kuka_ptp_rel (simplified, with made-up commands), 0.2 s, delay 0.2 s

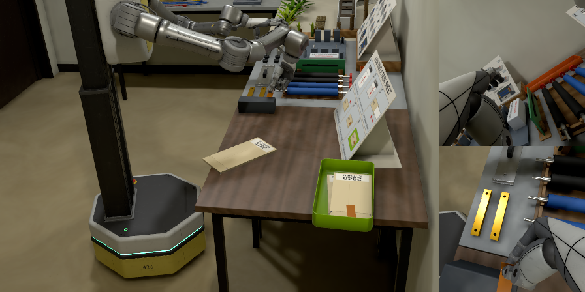R joints 65 23 -62 68 86 -95 1, 610 -79 69, -61 -41 -67, 27 69 -67, 0, tips 17 40 133, 19 52 133, 7 49 68, -11 46 61. L joints 21 46 -35 120 2 -57 54, 662 238 172, 46 -7 -88, -87 13 -47, 104, tips 6 39 115, 25 -142 112, 7 -142 112, -11 -143 108. Torso joints 711. Base. Camera 327 -2144 1000, 2 87 -49, 100 -6 -7

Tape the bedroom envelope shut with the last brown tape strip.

R: PTP_REL {A1 1.76, A2 0.56, A3 1.33, A4 1.47, A5 1.37, A6 -2.15, A7 1.76}
R: SET_thumb({thumb_x -0.5, thumb_y -2.9, thumb_z 1.0})
R: SET_index({index_x -0.5, index_y 2.1, index_z 1.1})
R: SET_middle({middle_x 0.0, middle_y 0.0, middle_z 1.4})
